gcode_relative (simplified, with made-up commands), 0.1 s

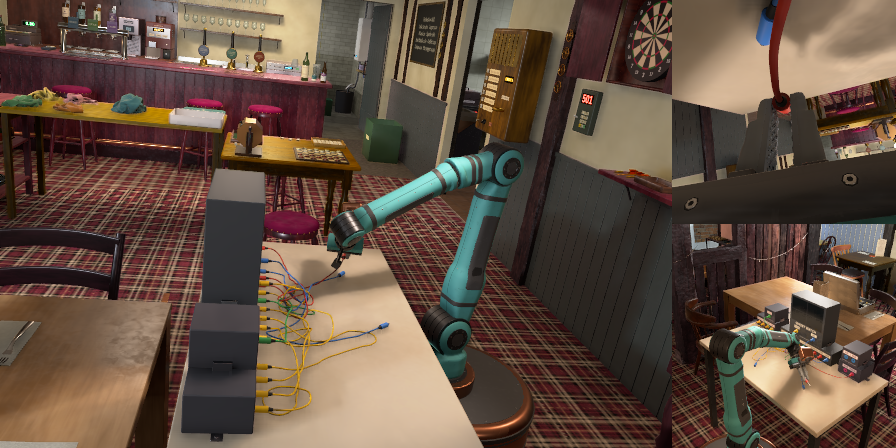R 427 -115 73, -27 -70 -66, 93 -36 0, 12. Camera 1056 1527 767, -32 -89 -32, -95 30 12

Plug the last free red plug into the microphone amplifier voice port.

G91 G1 X5.5 Y-3.5 Z0.1 A-0.2 B0.1 C4.3 S0.3
